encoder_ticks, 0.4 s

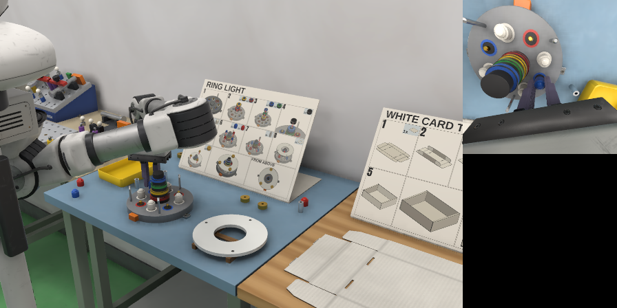R joints 54 104 -94 124 -81 79 -136, 634 56 51, 0 0 -100, -42 91 0, 20. Torso joints 594. Base. Camera -219 -927 668, 72 58 -38, 62 -78 -2
2662,3230,976,3462,1131,2944,504,20,594,0,0,2048

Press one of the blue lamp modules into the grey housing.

2657,3219,955,3460,1111,2933,508,0,594,0,0,2048
